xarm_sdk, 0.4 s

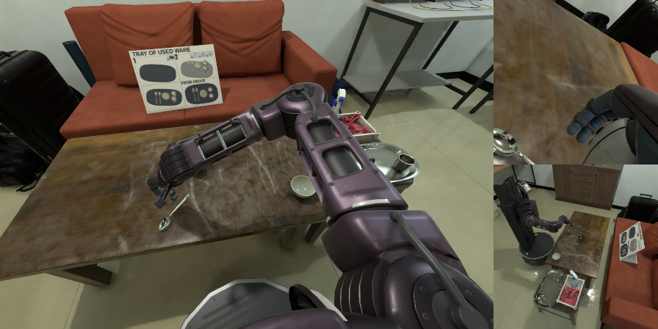R 473 62 108, 0 0 -100, 76 65 0, 32, tips 12 17 104, 18 61 105, 4 62 105, -11 62 102, -23 63 92. Base. Head -24 49. Camera 121 -31 567, 60 -27 -75, -41 -91 0
arm.set_servo_cartesian([472.9, 61.7, 107.8, -180.0, -0.1, 130.8])
arm.set_gripper_position(339)
arm.move_thumb(12.4, 17.0, 104.4)
arm.move_index(17.5, 61.5, 105.2)
arm.move_middle(3.6, 62.0, 105.4)
arm.move_ring(-10.9, 62.1, 101.7)
arm.move_little(-22.8, 63.2, 92.0)
base.move(0.0, 0.0, 0.0)
head.move(-24.1, 48.7)

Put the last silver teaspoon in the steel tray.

arm.set_servo_cartesian([473.3, 60.7, 107.6, -180.1, -0.3, 130.8])
arm.set_gripper_position(336)
arm.move_thumb(12.6, 17.0, 104.4)
arm.move_middle(3.6, 62.2, 105.5)
arm.move_little(-22.7, 63.4, 92.0)
base.move(-3.0, 12.3, 0.5)
